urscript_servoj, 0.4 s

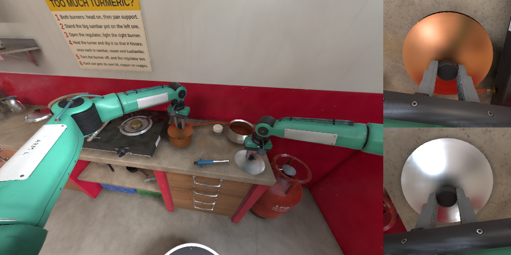R joints 98 57 -115 108 88 -71 61, 546 -322 817, 0 -1 -100, 18 98 -1, 28. L joints 93 15 -97 67 95 -84 31, 710 53 902, 1 -1 -100, 36 93 -1, 28. Torso joints 567. Base. Head -1 40. Camera 140 -3 1367, 76 -1 -65, -2 -100 0
servoj([1.7033, 0.9908, -2.0085, 1.8763, 1.5367, -1.2435, 1.0570]) # right
rq_move(189) # right
servoj([1.6165, 0.2629, -1.6917, 1.1754, 1.6527, -1.4699, 0.5432]) # left
rq_move(189) # left
set_torso([0.567])
set_base([0.000, 0.000, 0.0000])
set_head([-0.0180, 0.6985])

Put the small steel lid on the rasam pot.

servoj([1.7497, 1.0099, -1.9745, 1.8991, 1.5759, -1.3072, 1.0509]) # right
rq_move(254) # right
servoj([1.6136, 0.2642, -1.6933, 1.1789, 1.6502, -1.4673, 0.5456]) # left
rq_move(119) # left
